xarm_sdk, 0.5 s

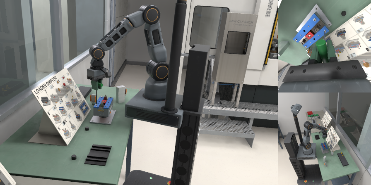R 336 225 1072, 0 -1 -100, 28 96 0, 17. Base. Camera -263 1348 1516, 28 -89 -34, -94 -32 6
arm.set_servo_cartesian([335.7, 225.2, 1072.4, -179.7, 0.3, 163.7])
arm.set_gripper_position(150)
base.move(0.0, 0.0, 0.0)

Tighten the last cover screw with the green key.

arm.set_servo_cartesian([334.4, 228.2, 1064.7, -179.7, 0.3, 157.0])
arm.set_gripper_position(0)
base.move(0.1, 0.0, 0.0)
